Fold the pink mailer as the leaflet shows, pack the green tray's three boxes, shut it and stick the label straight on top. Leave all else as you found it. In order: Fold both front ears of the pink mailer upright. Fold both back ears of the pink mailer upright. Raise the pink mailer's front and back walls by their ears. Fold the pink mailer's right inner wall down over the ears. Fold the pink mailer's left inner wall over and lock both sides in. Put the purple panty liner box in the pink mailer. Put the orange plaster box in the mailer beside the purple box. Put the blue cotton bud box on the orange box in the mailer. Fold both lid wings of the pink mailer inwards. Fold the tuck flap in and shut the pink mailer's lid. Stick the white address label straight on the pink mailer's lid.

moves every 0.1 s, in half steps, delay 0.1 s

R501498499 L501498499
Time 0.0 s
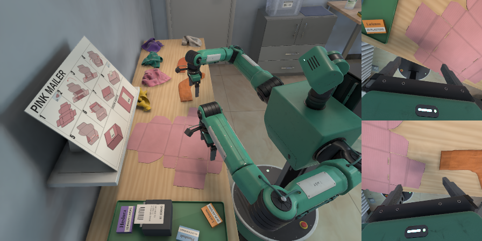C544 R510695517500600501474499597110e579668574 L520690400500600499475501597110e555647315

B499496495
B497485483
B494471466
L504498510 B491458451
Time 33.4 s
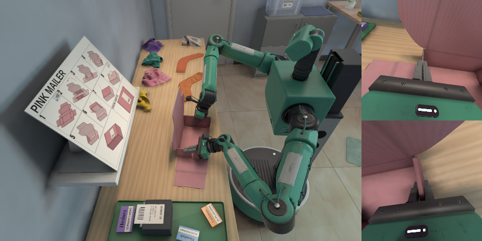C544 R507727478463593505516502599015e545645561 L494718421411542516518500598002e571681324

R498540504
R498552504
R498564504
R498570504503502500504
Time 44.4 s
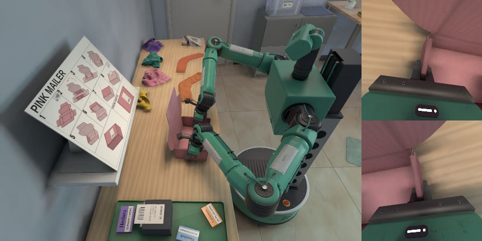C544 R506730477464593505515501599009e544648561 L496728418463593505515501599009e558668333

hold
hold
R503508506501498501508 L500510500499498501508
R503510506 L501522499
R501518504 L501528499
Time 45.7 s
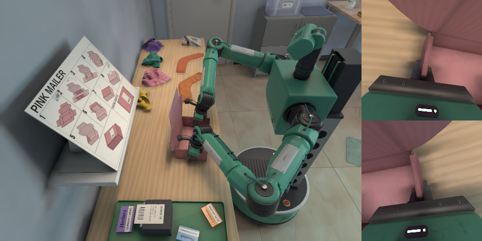C544 R506731477466594505515500599010e543649560 L496731419464593505515501599010e557670333

hold
R500526506 L499520499
R500506506 L500502497e503494497
R507502504500496506500 L511498497
R514502503 L521496496500496503500
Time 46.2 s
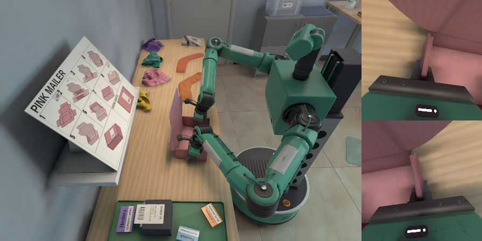C544 R506731477466594505515500599009e543648560 L496731418464593505515501599010e558670333

R515502505500496506500 L520496498499496501500
L510496499
hold
hold
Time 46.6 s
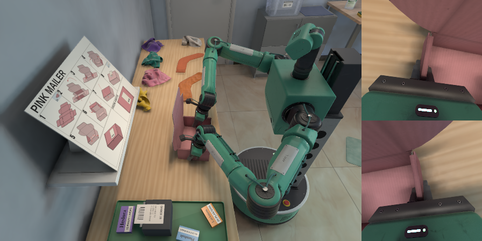C544 R508731477465593505513500599010e544647561 L499731418463593504514501599010e559669332

B501500500
L501500499 B509497502
B521493506
B533490509
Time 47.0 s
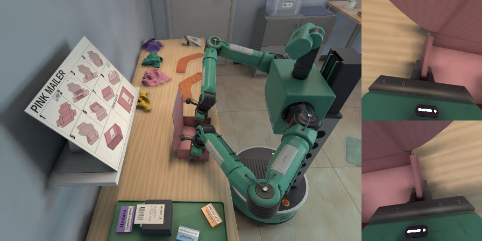C544 R506730477464593504513500599009e542647561 L498730418462592504513501599010e558669332

B539488510
B537488509
B526491506
B511497503
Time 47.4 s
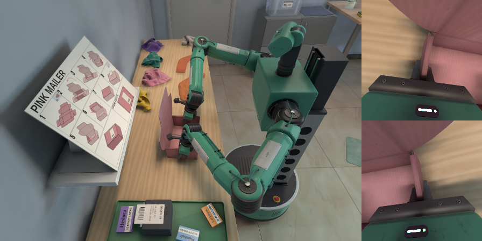C544 R492731480466594504511500599009e525647564 L484731421464593503511501599010e547669336

hold
hold
hold
hold
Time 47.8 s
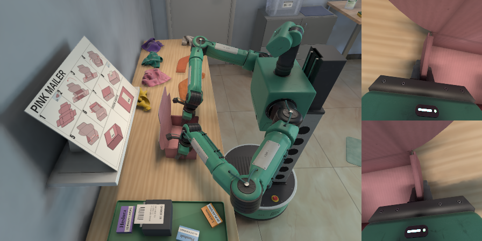C544 R490730480464593503509500600009e522647565 L483731421462593503510501600010e546669337

hold
hold
hold
R501498501500500500490 L501498501500500500513
hold
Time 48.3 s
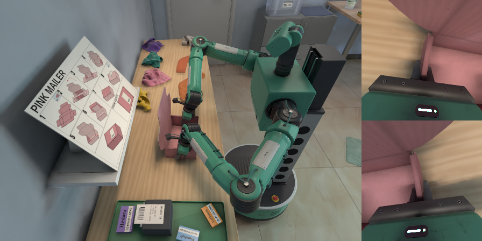C544 R490731480465594504510500600009e522647565 L483731421463593503510501599010e545669337

R501498501
hold
R501498501499500501510 L503474503
R501498501499500501504 L503430503
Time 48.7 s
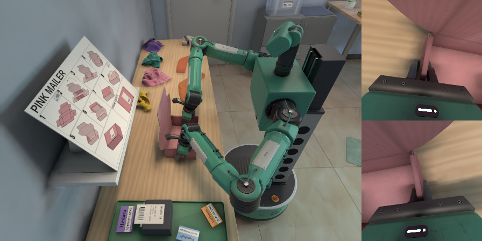C544 R490731480466594504510500599009e522647565 L483731421464593503510501599023e545669337

R503500503500500500506 L501398501
L501394499500498503500e504460499
R499480501500500503500 L502410479498492510503
R491440503 L503434445498482518500
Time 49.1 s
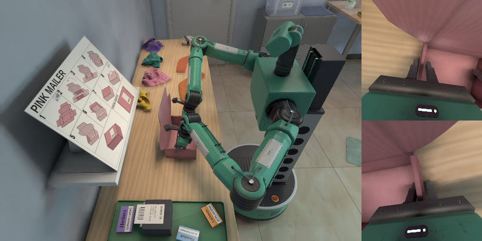C544 R490730480466594504510500599024e522647565 L483713420462593503510500600023e546663336

R490414501498502504500 L498456414498472521516
R492414500497506503500 L486468398501468518500
R496438504493514498500 L469478400504466516515
R500466506487524493500 L453492407505464511500e530502485
